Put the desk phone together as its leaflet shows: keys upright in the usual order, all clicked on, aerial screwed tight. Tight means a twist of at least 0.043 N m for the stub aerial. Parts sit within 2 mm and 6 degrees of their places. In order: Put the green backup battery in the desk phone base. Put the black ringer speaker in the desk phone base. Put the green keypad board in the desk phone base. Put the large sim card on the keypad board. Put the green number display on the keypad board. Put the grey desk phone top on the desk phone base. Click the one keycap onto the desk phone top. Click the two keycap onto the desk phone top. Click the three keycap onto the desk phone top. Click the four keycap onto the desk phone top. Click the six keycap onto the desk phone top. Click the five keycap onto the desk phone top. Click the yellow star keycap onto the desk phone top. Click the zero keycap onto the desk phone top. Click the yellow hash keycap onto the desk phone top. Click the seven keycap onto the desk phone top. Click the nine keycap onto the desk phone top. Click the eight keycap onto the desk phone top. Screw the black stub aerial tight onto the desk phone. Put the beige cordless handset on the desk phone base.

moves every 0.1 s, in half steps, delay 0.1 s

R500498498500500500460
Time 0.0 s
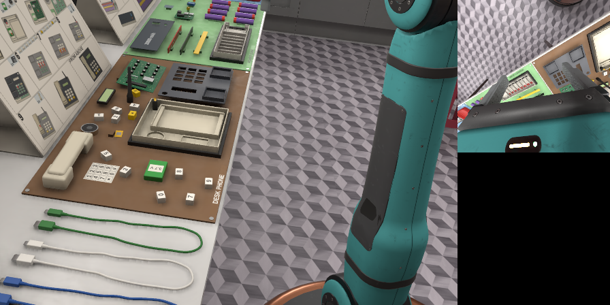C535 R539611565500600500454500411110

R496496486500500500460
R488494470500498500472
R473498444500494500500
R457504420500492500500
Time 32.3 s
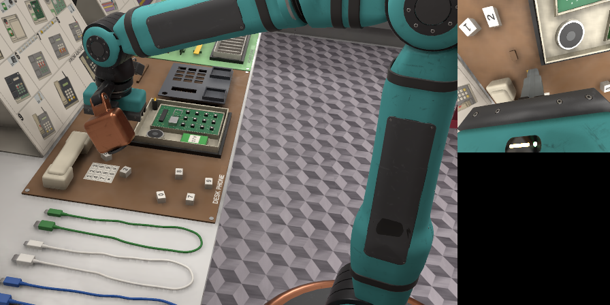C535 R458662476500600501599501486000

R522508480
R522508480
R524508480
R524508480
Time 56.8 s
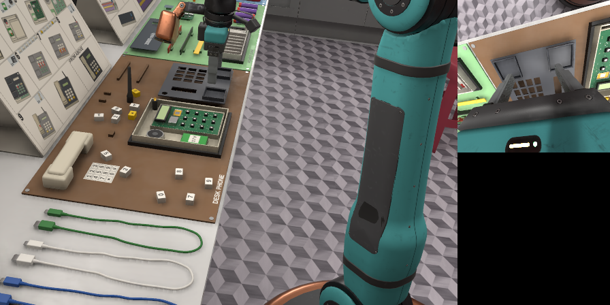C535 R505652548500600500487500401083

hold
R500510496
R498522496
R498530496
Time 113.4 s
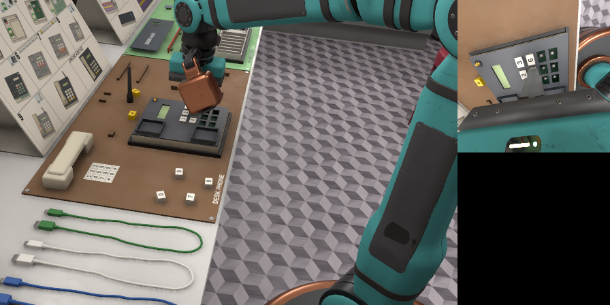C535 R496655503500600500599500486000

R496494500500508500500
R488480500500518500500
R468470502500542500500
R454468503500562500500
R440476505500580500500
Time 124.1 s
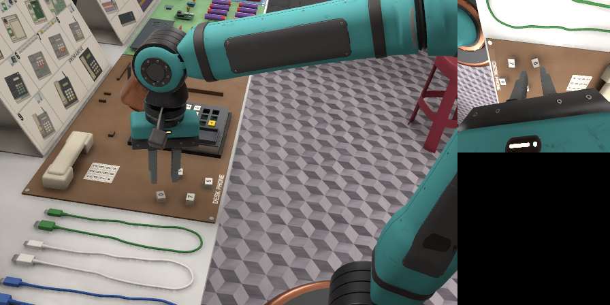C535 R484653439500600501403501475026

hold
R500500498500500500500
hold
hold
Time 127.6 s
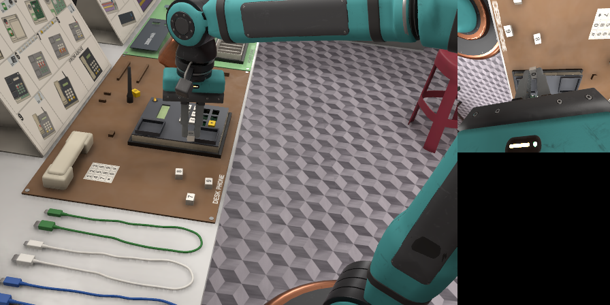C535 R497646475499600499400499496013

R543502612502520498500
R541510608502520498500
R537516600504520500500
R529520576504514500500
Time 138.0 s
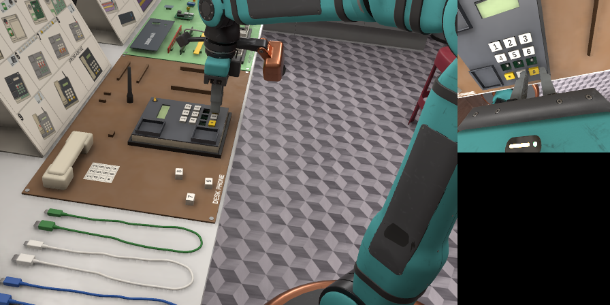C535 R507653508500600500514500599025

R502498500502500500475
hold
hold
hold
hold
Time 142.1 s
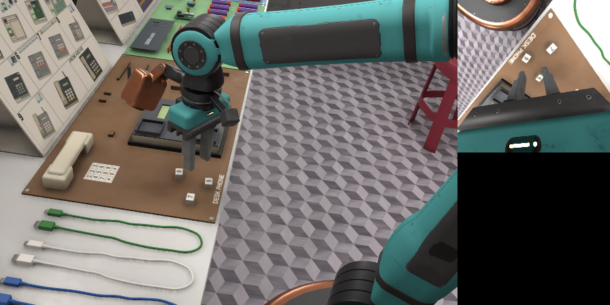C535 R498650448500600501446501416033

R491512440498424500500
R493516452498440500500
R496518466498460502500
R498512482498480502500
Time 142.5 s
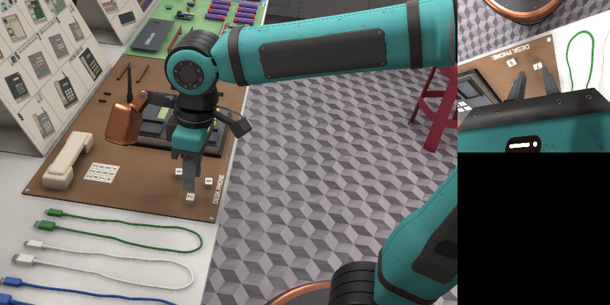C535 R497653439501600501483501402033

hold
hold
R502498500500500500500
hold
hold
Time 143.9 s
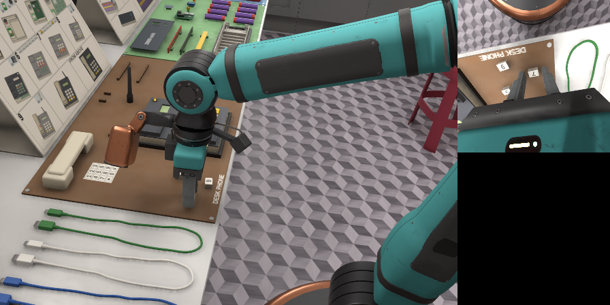C535 R497660437500600500491500400033

hold
hold
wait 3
R502480504
R502462516
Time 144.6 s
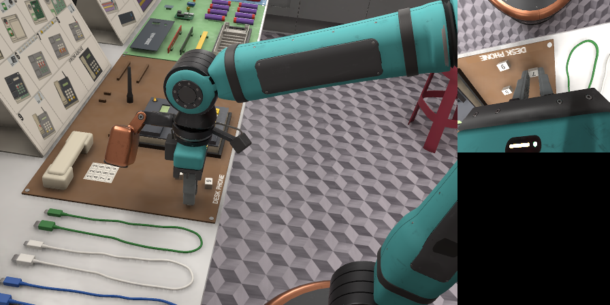C535 R497660437500600500491500400019

R505448546
R507446576500502500500
R507454600
R509466612502502500500
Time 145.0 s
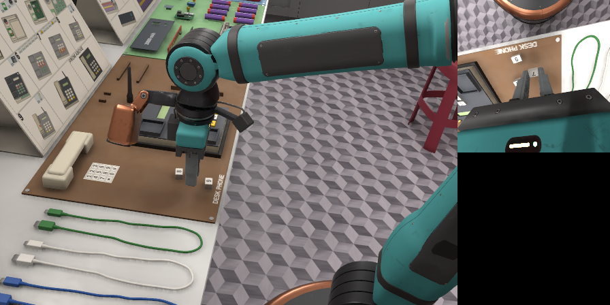C535 R497652445500600499490499400019

R509478620502502500500
R509486622
R509492624504504498500
R509498622
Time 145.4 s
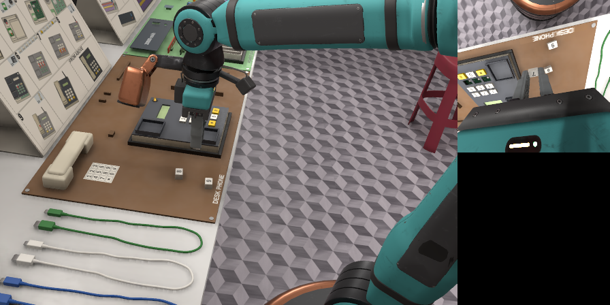C535 R498647467499600499489499401019

R509506618
R509514610502502500500
R507522584
R505524554
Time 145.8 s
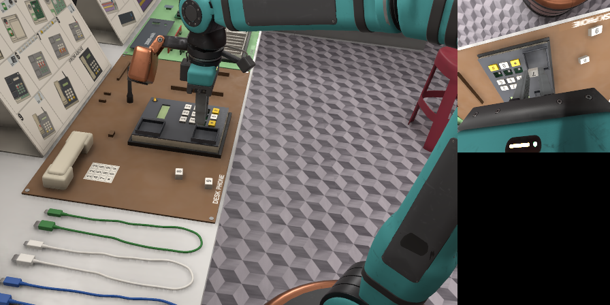C535 R500648491500600499486499401019

R502516526
hold
hold
hold
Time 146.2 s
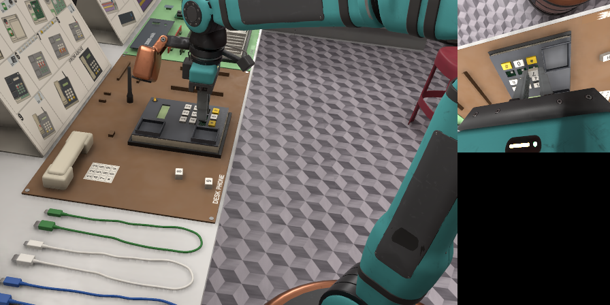C535 R500651496500600500486500401019

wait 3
R502506500
R502516500
R502520498
R500518498
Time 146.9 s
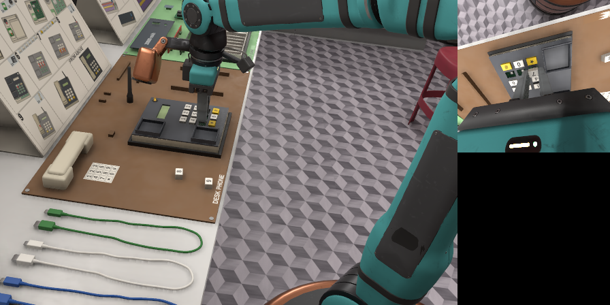C535 R500653496500600500486500401019

R502512498
hold
hold
hold
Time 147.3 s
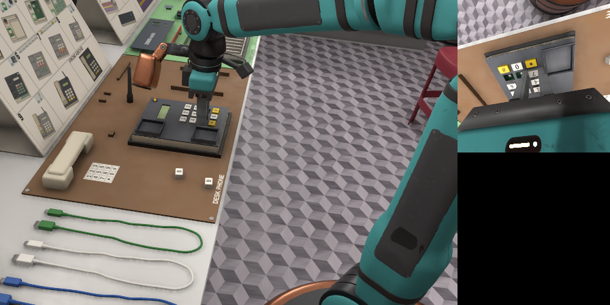C535 R500655496500600500486500401019

R502506498
R502512498
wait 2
R502504500
R502500500500500500510
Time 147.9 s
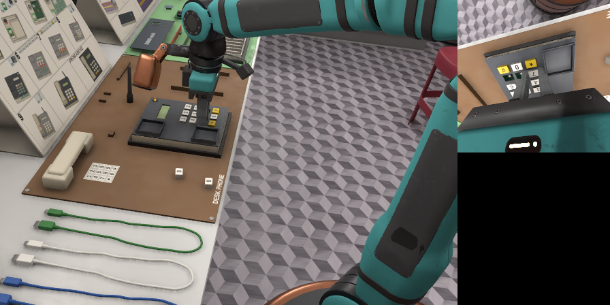C535 R500655496500600500486500401019

R502498500500500500507
hold
hold
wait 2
R500480496
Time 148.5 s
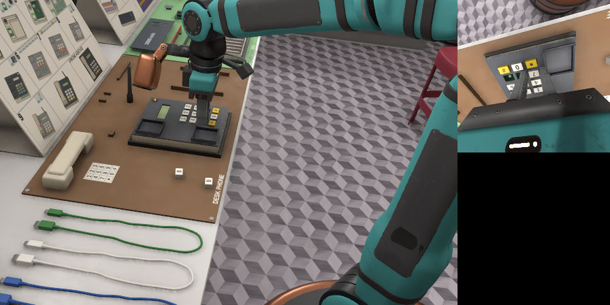C535 R500655496500600500486500401026

R502462488
R506450460500496500500
R507454430500494500500
R511470402500492500500
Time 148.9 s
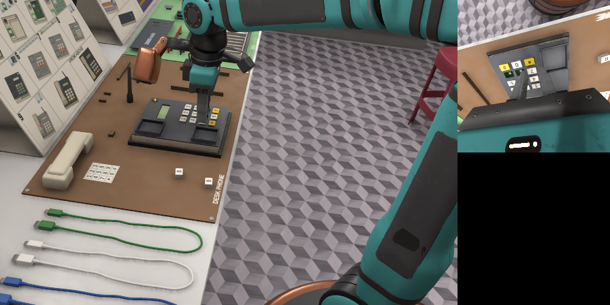C535 R500650494500600500487500401026

R513486386500490500507
R515502376500488500500
R513512376498490500500
R513522380498490500500
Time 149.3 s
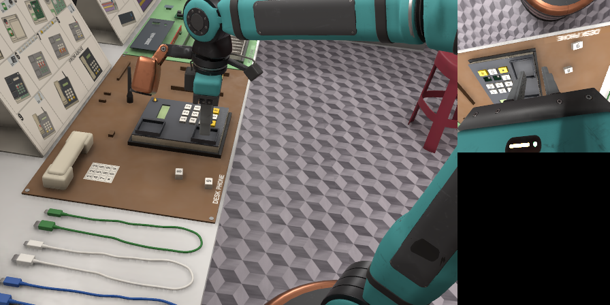C535 R503647471500600501494501400033

R511528390498492500500
R509530416498492502500
R507528444
R506520472
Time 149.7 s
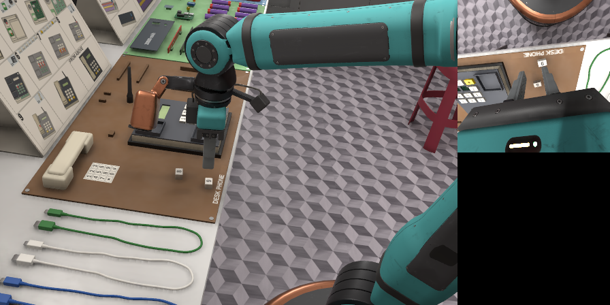C535 R504651453500600501499501400033

hold
hold
R500498500
hold
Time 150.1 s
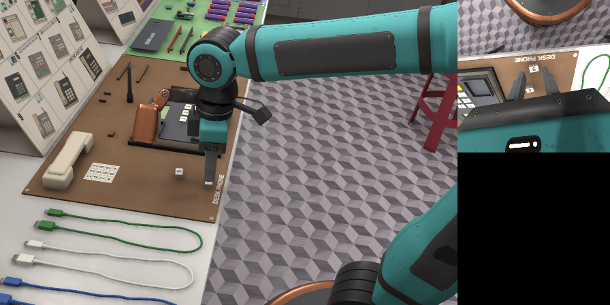C535 R505654450500600500500500400033

hold
hold
R500510498
R500520498
R500526498
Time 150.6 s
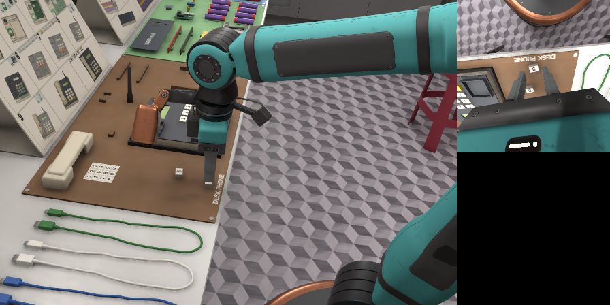C535 R505656450500600500500500400033

R502524500
R502516500
hold
hold
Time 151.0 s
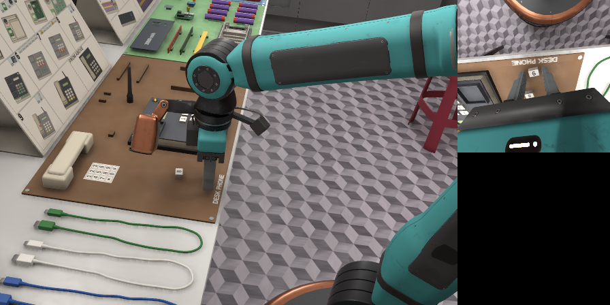C535 R505660450500600500500500400033

R502498498500500500467
hold
hold
hold
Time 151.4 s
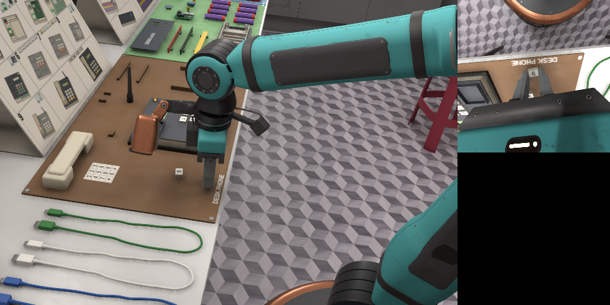C535 R505660450500600500500500400019

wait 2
R500480506
R500462518500502500500
R499448546500504500500
R499446576500506500500
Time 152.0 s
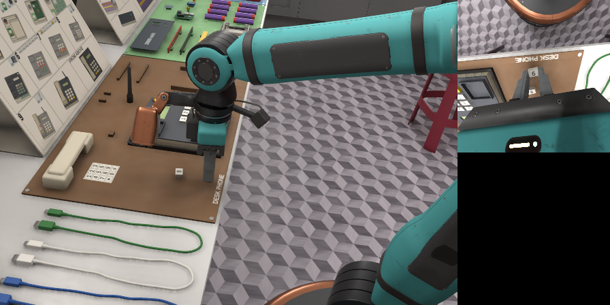C535 R505655452500600500500500400019

R497454602502506500500
R497466616502508498500
R497478622502508498500
R497486624502508498500
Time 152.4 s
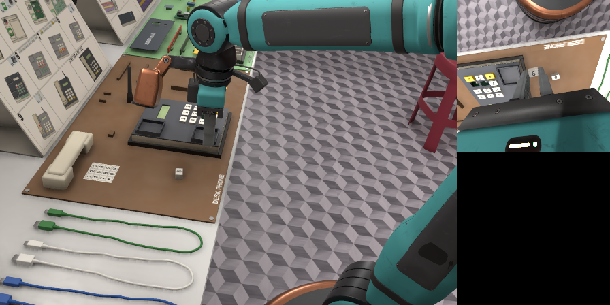C535 R504648471500600499495499400019

R497492624502508500500
R497498622502508500500
R497506620502508500500
R499514612502506498500
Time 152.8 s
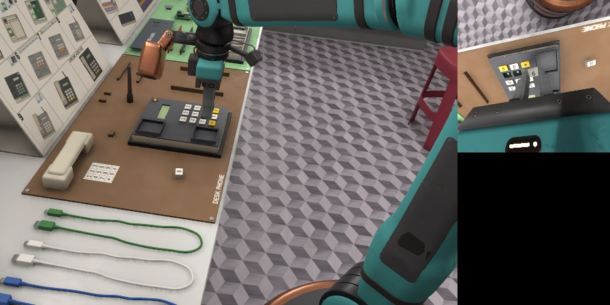C535 R502647494499600499490499401019

R499522584502504498500
R499524554502504500500
R500518526
hold
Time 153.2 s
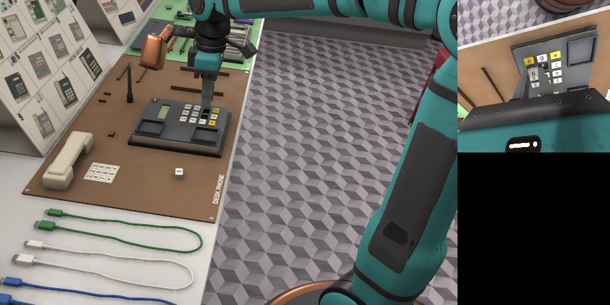C535 R502651509500600499486499401019

hold
hold
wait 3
R500506498
R498514498
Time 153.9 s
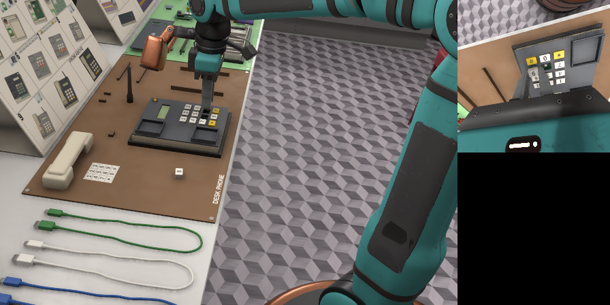C535 R502651509500600500486500401019

R498520498
R500518498
R502510498
hold
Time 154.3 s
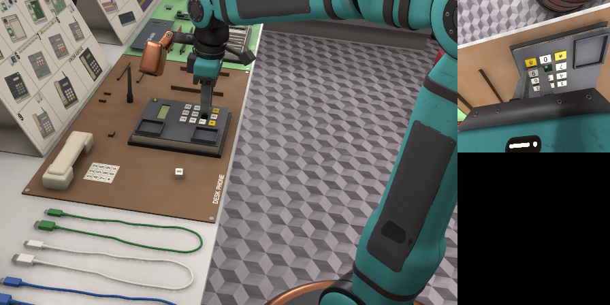C535 R501655509500600500486500401019

hold
R500506498
R500512498
hold
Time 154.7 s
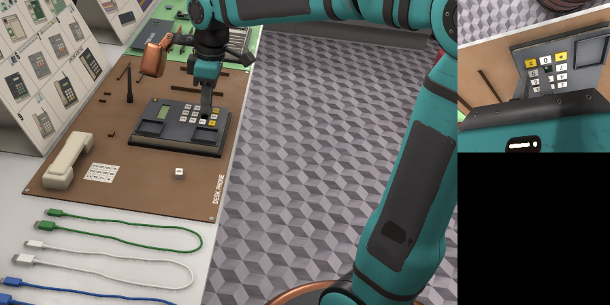C535 R502655509500600500486500401019

hold
R500504500
R502498500500500500510
R502498500500500500507
R502496498
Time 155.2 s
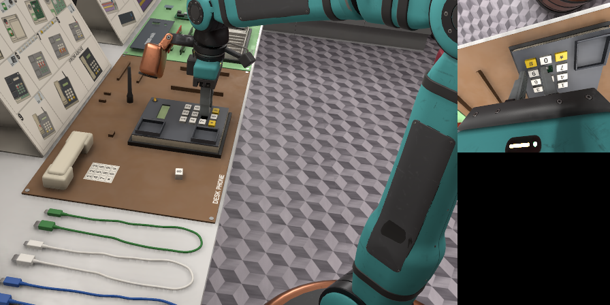C535 R502656510500600500486500401026

hold
hold
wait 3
R500484492
R496470480502498500500
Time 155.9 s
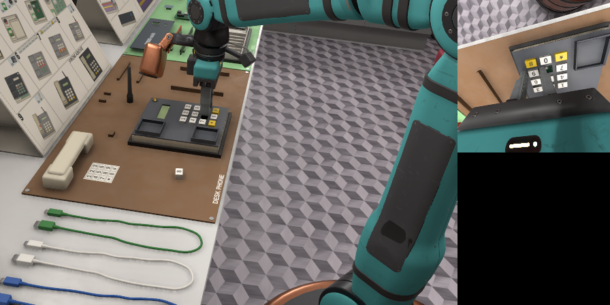C535 R502655509500600500486500401026

R491460452502496500500
R485462426500492500500
R481472404500490500500
R479484394500490500507
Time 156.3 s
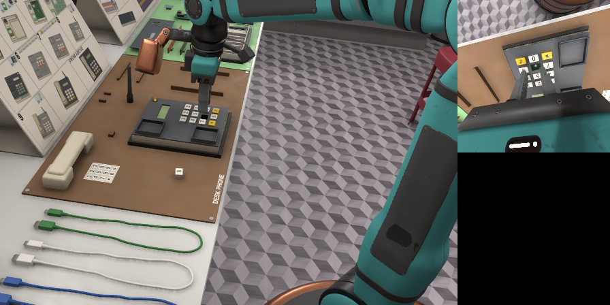C535 R500649500500600501490501401026

R477494390498490500500
R477502388498488500500
R477506388498488502500
R479512388498490502500
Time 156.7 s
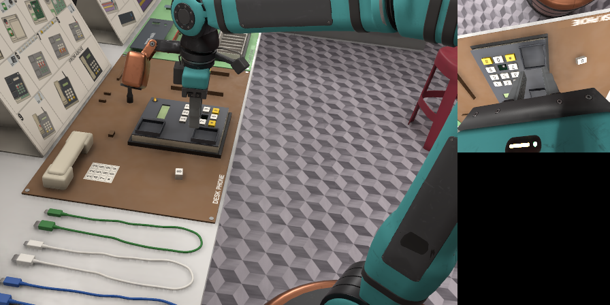C535 R496648482501600501496501400033

R479518394498490502500
R481522404498490500500
R485524426
R489520452498496500500
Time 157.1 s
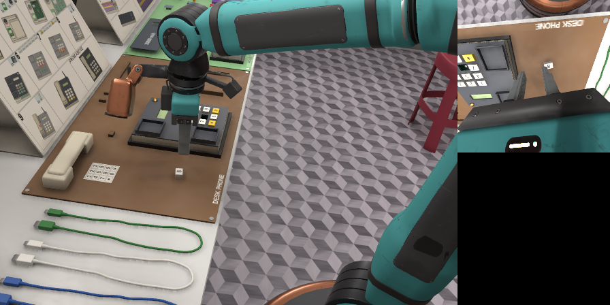C535 R492651462500600501503501400033

R496514476
hold
hold
hold
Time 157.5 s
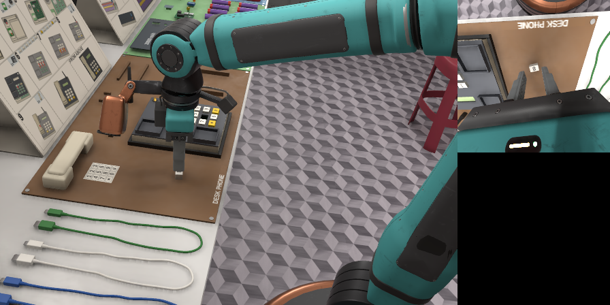C535 R490654456500600500505500400033

hold
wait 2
R502510498
R502520498500498500500
R502528498
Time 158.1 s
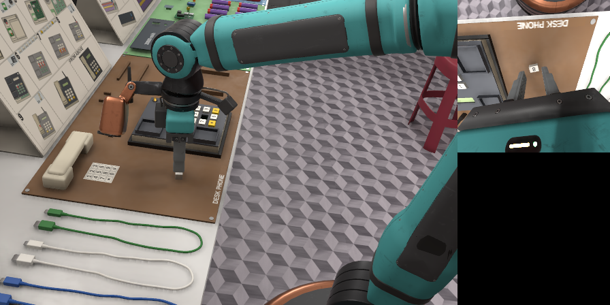C535 R490655456500600500505500400033

R502524498
R502516498
hold
hold
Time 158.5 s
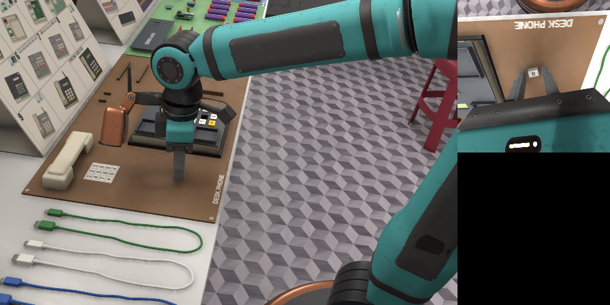C535 R490660456501600500505500400033

hold
R500498500500500502467
hold
hold
hold
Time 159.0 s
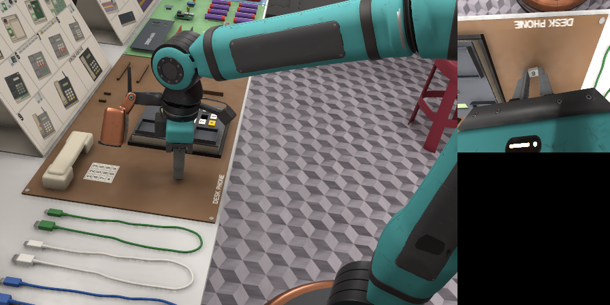C535 R490660456500600500505500400019

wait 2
R504480504
R506460514500502500500
R512444544500506500500
R519442574500510500500
